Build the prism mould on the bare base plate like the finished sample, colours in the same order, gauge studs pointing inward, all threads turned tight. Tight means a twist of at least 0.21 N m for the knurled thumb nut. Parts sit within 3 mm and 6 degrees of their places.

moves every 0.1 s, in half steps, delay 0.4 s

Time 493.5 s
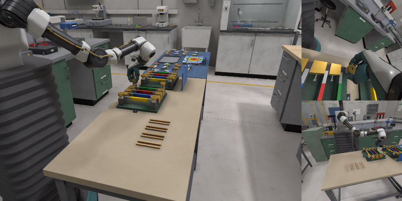C526 R473612558500600500422500562023t515529624i521568625m504568625r488564622l473565610e434561496

R497496501500590500500t500513496i499491497
R497496501501592498500t500511497i499493498m501495498
R498496499500594500500t500510497
R498496499500598500500m500494498
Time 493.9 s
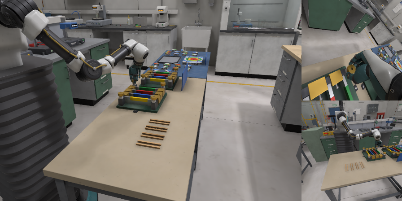C526 R473612558500600500468500595023t516530624i522567625m503568626r488562622l473563610e429572482

R498496499498600499500t499511497i499492498
R498496499498602499500t499512497
R499496497498602499500t500513496i499491498
R499496497499604497500
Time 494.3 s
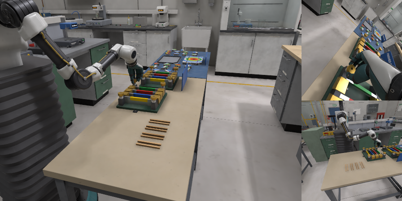C526 R473612558499600500532500595024t516529624i521568625m504568626r488562622l473563610e418580476

R499496497499602497500
R499496497498600499500
R499496497498600499500
R499496497498600499500
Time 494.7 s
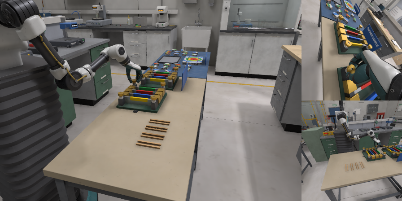C526 R473612559499600501586500551024t516529624i521568625m504568626r488562622l473563610e403584485

R498496496498602499500
R499496494498602499500
R499496494500598500500t498513497
R498496496499594502500
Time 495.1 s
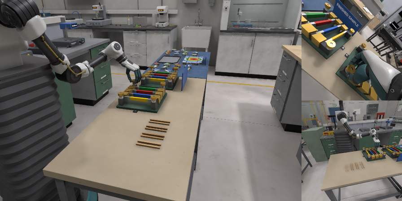C526 R473612559500600501599500483024t516529624i521567625m504567626r488562622l473563610e398580499

R498496496499588502500
R496496495499558502500
Rt499512496i499494498m501495498
R494496494502506501500t499511497m501496499
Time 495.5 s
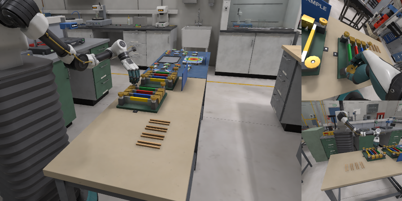C526 R473612559501600500565500424024t516528624i521567625m504567625r488562622l473563610e404568513

Rt499510497i500495499
Rt500513497i500494499
Rt500507498i500497499m500498499
R495496497t500501500i499500500m500500499
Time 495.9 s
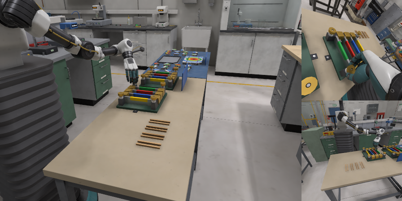C526 R474612559501600500535499406024t515528624i521567625m504567625r488562622l473563610e412556522

R495496497499484502500t499498500i499502500m500502500r500502500l500502500
R495496497499450502500t499496500i499504500m500504500r500505500l500505500
R494498499501420503500i500504500m500504501
R497498498500406500500m500503500
R498498499500402500500t500499500i501500500r500507500l500507500
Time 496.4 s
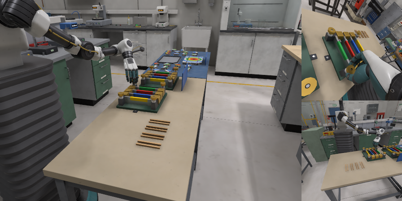C526 R474612559501600500535500406026t516526625i521567625m505567625r488562622l473563610e412556522

R497498498500402500500r500506500
R497498498500400500500r500504500
R497498498501400498500i499500500
R498496499501398498500
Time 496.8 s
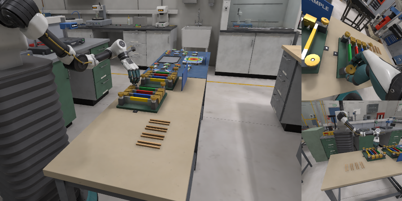C526 R473612558500600500579500439034t515523624i521571625m505571626r488567622l473568610e404569513

R498496499500400500500i500501500m499500500
R498496499500398500500
R497498498500396500500
R498498499500398500500
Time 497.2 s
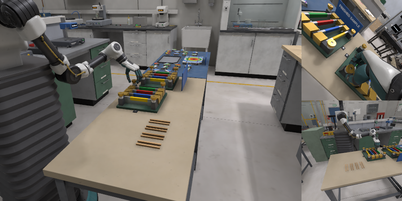C526 R473612558500600500600500504034t515522624i521571625m505572625r488572622l473574610e398580498

R498496499500398500500
R498496499499400502500
R498496499499404502500
R498498499501406503500
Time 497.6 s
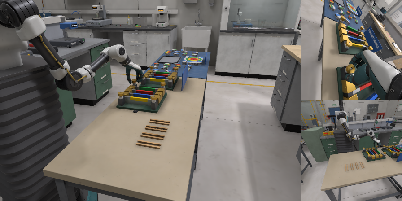C526 R473612558501600500572500569035t515522624i521572625m504572625r488572622l473574610e404584484

R498498499501408503500
R498496499499410502500
R500496500499410502500
R500496500499410502500
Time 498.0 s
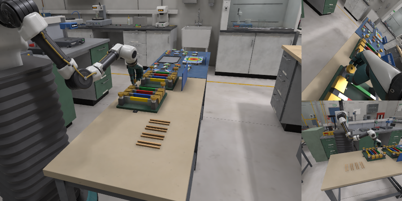C526 R473612558501600500511500599035t515522624i521572625m504572625r488572622l473574610e418580476

R498496499499410502500
R496494500500428500500
R496494500500462500500
R497494498500488500500
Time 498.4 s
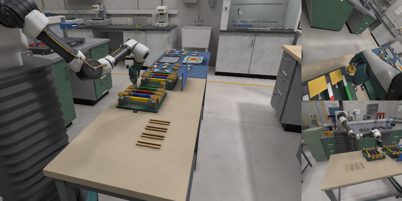C526 R473612558501600500450501587035t515522624i521572625m504572625r488572622l473574610e429571483

hold
R499496497
hold
hold
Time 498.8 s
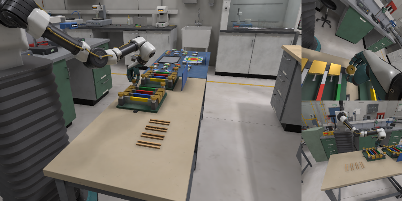C526 R473612558500600500420500559035t515522624i521572625m504572625r488572622l473574610e434561496

hold
hold
hold
R494496499
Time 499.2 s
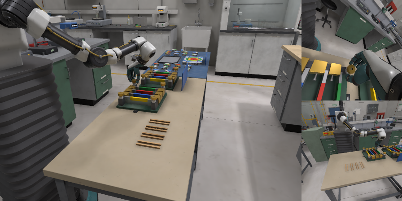C526 R473612558500600500420500559035t515522624i521572625m504572625r488572622l473574610e434561497

hold
hold
hold
Rt500505500i500495500m500495500r500494500l500497500
hold
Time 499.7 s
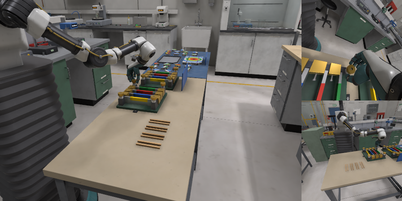C526 R473612558500600500420500559035t515522624i521572625m504572625r488572622l473574610e434561497

Rt500505500i500495500m500494500r500494500l500497500
Rt500506498i500497499m500498499r500495500l500493500
Rt501518494i499491497m501496498
Rt503528490i499486496m501493497
Rt503526491
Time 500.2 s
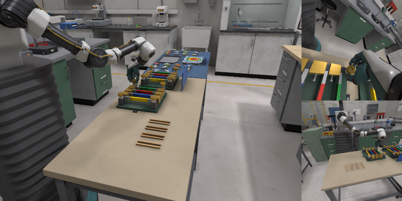C526 R473612558500600500420500559028t515525625i521568625m504568626r488568622l473572610e434561497

R496494500500506500500t503526491i499485496l500499500
R496494500500534500500t503525491m500492497
R496494500501564498500t503523492i499486496m500493498
R497494498501582498500t502520494i500489497m500494498
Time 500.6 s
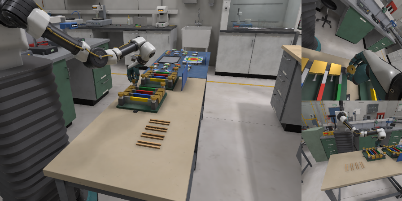C526 R473612558500600500420500560024t515528624i521567625m504567625r488563622l473566610e434561497

R497496498500586500500t502517495i500490497m500495498
R497496501500590500500t502515496i500491497
R497496501500592500500t503512497i499492498m501495499
R496496500501594498500t503511497i499491498m501496499
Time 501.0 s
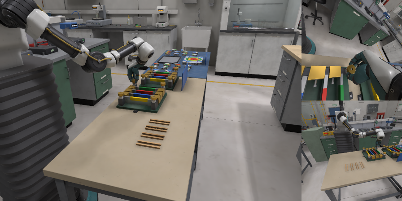C526 R473612558500600500435501576023t515529624i521567625m504567625r488563622l473565610e432566489

R497496501501594498500t503512497
R497496501500596500500t502512497
R497496501500600500500
R497496498498600499500
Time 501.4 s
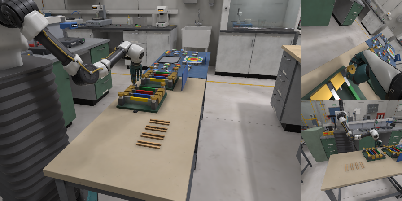C526 R473612558500600500491500600024t514529624i522568625m504567625r488563622l473565610e424576477

R497496498498602499500
R498496499498604499500
R498496499498602499500
R498496499498600499500t501510497
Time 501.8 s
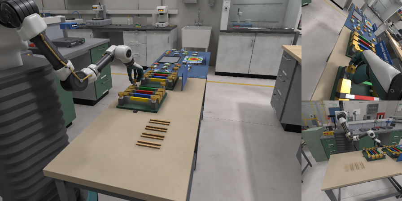C526 R473612558500600500555500583024t515529624i522568625m504567625r488563622l473565610e410583479

R498496499498602499500
R498496499498602499500
R497496498500600500500t501512497
R498496496500600500500
